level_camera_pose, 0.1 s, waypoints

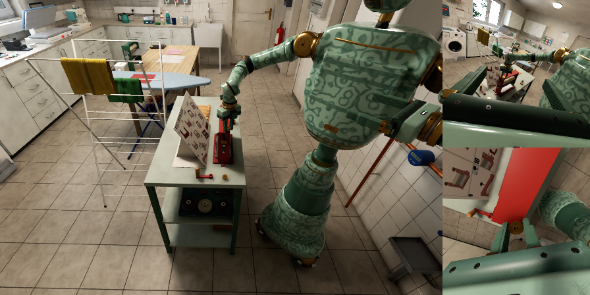R 47 596 870, 0 100 0, 81 0 59, 27. L 360 242 461, -58 7 81, 81 -9 58, 110. Base. Camera 834, 1 64 77, 100 -2 0
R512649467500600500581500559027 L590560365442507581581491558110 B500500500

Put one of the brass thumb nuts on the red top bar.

R512649468500600500600500495017 L590561365442507581581491558110
